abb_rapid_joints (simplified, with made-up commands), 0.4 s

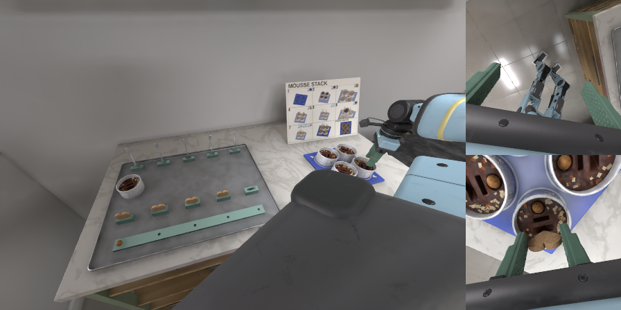R joints 90 113 -92 77 103 -71 -59, 168 -777 87, 1 -1 -100, 37 -93 1, 44. L joints 144 74 -86 129 122 -111 90, 303 332 335, -1 0 -100, 49 -87 -1, 110. Torso joints 454. Base. Head -39 42. Camera 150 -53 536, 57 -47 -67, -64 -77 0
T_ROB_R: MoveAbsJ [89.9,112.6,-91.9,76.8,102.9,-71.0,-59.5], v10, fine, tool0;
T_ROB_R: g_MoveTo 43.7;
T_ROB_L: MoveAbsJ [144.1,74.4,-86.3,129.0,121.5,-111.4,90.5], v10, fine, tool0;
T_ROB_L: g_MoveTo 110.0;
Set_torso [454.1];
Set_base [0.0,0.0,0.0];
Set_head [-39.5,42.0];

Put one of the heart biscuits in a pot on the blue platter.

T_ROB_R: MoveAbsJ [89.9,112.6,-92.3,77.3,102.9,-70.4,-59.0], v10, fine, tool0;
T_ROB_R: g_MoveTo 41.6;
